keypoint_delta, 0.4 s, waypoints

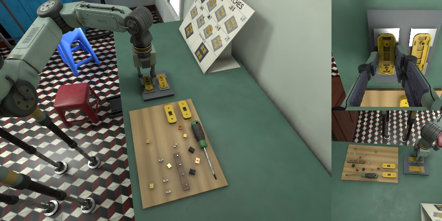R -89 505 530, 0 100 0, 97 0 24, 31. Camera 552, -2 81 59, 100 2 0

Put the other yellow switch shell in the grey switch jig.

R501503501504500500492501497
